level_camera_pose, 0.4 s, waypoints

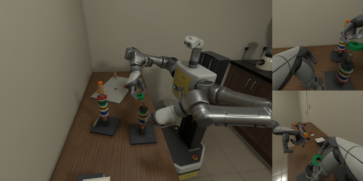R 34 424 626, 40 87 -30, -61 0 -79, 24, tips 15 23 122, 17 77 123, 7 48 68, -11 47 60. L 98 479 499, -19 87 46, 92 0 38, 32, tips 14 -17 123, 16 -84 124, 7 -47 80, -11 -43 71. Base. Camera 710, 1 52 85, 100 -2 0
R508606407540587470439500421024t500500500i500500500m500500500r500500500 L525620375481587546592500538032t500500500i500500500m500500500r500500500 B500500500

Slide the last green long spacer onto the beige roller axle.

R514607403540587470439500421009t501514497i502487496 L525620375481587546592500538031t500501500i500500499
